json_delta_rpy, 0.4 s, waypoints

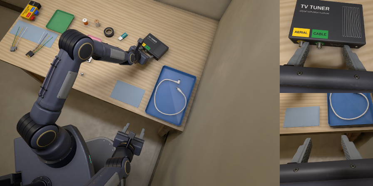R 407 130 950, 40 59 -70, 82 -57 0, 60. L 581 557 805, 59 39 -71, 55 -84 0, 69. Camera 397 18 1792, 8 30 -95, 97 -26 0

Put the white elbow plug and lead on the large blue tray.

{"right": {"position": {"x": -0.5, "y": 0.1, "z": 0.7}}, "left": {"position": {"x": -12.3, "y": -7.1, "z": 10.0}, "rotation": {"roll": 0.1, "pitch": 0.0, "yaw": 0.7}}}
